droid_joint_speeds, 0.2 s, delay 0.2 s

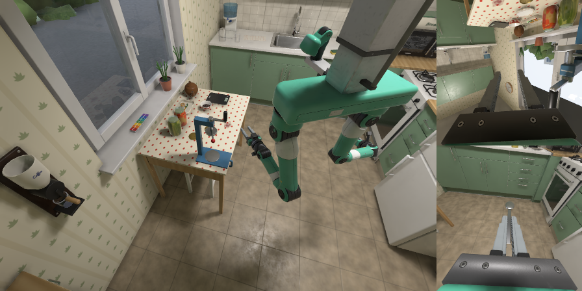R joints 92 -1 93 -118 66 -76, 184 -570 173, 79 -45 -42, -49 -87 0, 8. L joints 6 -38 136 5 -14 -5, 318 228 320, 99 8 -10, -8 100 0, 38. Torso joints 359. Base. Camera -515 615 1174, 65 -16 -75, -25 -97 0

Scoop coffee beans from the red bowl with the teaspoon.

[0.01, -0.01, 0.00, 0.00, 0.00, 0.00, 0.99, 0.02, 0.00, 0.00, 0.07, 0.00, -0.07, 0.53, 0.000, 0.062, 0.071, 0.54]
